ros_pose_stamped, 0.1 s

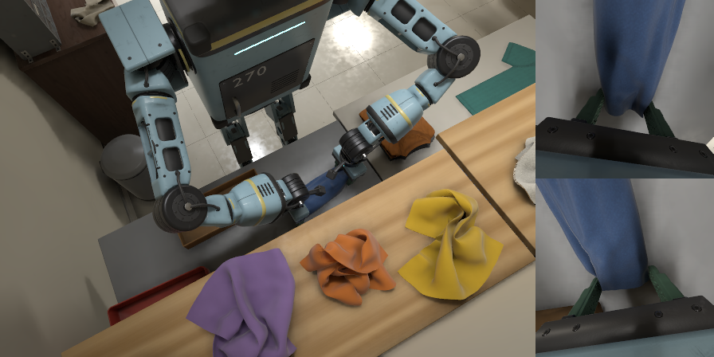R 358 -77 12, 0 0 -100, 100 3 0, 75. L 327 141 12, 0 0 -100, -100 -3 0, 60. Base. Camera 610 -234 1045, -35 13 -93, 47 88 -6
right_pose: {position: {x: 0.3580, y: -0.0766, z: 0.0121}, orientation: {x: -0.695, y: -0.719, z: 0.000, w: 0.000}}
right_gripper: {position: 0.0754}
left_pose: {position: {x: 0.3268, y: 0.1409, z: 0.0120}, orientation: {x: 0.717, y: -0.697, z: 0.000, w: 0.000}}
left_gripper: {position: 0.0604}
base: {forward: 0.0000, left: 0.0000, turn_left: 0.000}

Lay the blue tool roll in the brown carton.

right_pose: {position: {x: 0.3599, y: -0.0761, z: 0.0111}, orientation: {x: -0.695, y: -0.719, z: 0.000, w: 0.001}}
right_gripper: {position: 0.0704}
left_pose: {position: {x: 0.3276, y: 0.1421, z: 0.0110}, orientation: {x: 0.717, y: -0.697, z: 0.000, w: 0.000}}
left_gripper: {position: 0.0554}
base: {forward: 0.0002, left: 0.0000, turn_left: 0.000}
